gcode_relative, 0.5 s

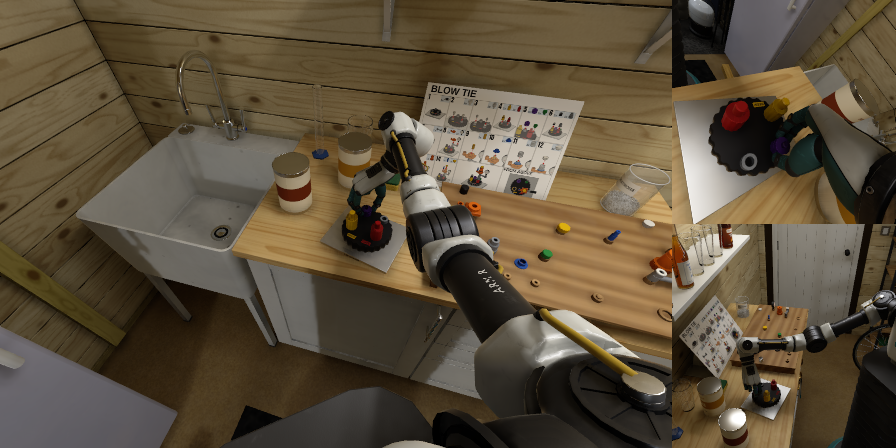R 572 -317 966, -1 0 -100, 16 99 0, 21, tips 15 28 124, 24 64 125, 6 64 125, -10 40 59, -21 40 54. Base. Head -21 48. Camera 67 -33 1548, 62 -24 -75, -36 -93 0

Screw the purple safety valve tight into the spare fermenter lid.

G91 G1 X-0.8 Y0.6 Z-0.4 A-0.2 B0.0 C-34.4 S5.6
M100 (thumb) -0.1 1.0 0.1
M100 (index) -0.9 -0.4 0.1
M100 (middle) 0.4 -1.1 -0.9
M100 (ring) -0.9 1.7 -1.9
M100 (little) -0.4 1.5 -1.4
